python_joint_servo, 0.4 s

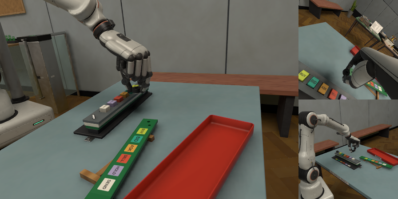R joints -28 7 110 -27 33 19, 595 269 956, -1 -1 -100, 97 23 -1, 12, tips 21 44 177, 22 91 178, 9 64 89, -14 61 80, -31 59 72. Torso joints 438. Base. Camera 1041 -253 1182, -56 74 -37, 82 57 -9
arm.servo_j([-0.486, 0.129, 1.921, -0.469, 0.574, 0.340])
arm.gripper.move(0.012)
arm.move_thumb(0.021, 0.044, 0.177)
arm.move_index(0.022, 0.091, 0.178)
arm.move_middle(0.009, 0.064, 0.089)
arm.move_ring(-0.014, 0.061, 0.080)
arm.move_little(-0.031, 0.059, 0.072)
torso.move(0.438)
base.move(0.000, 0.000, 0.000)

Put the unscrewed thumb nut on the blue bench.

arm.servo_j([-0.611, 0.320, 1.789, -0.745, 0.600, 0.765])
arm.gripper.move(0.000)
arm.move_thumb(0.023, 0.056, 0.174)
arm.move_index(0.023, 0.080, 0.175)
arm.move_ring(-0.014, 0.061, 0.079)
arm.move_little(-0.030, 0.059, 0.073)
